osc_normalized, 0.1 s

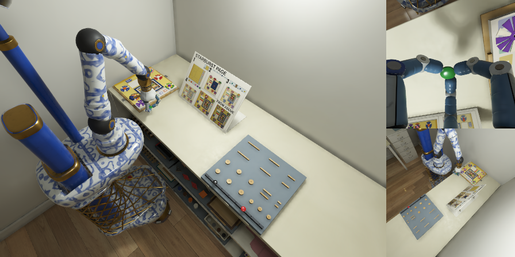R 357 83 61, 0 -1 -100, 76 65 -1, 17, tips 0 -21 132, 12 7 133, -13 8 132. Base. Camera -66 -723 983, 42 45 -79, 72 -69 0

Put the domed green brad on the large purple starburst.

[-0.005, 0.147, 0.000, 0.002, 0.007, 0.041, 0.96, 0.000, 0.000, 0.000, 0.000, 0.000, 0.000, 0.000, 0.000, 0.000, 0.000, 0.000, 0.000]
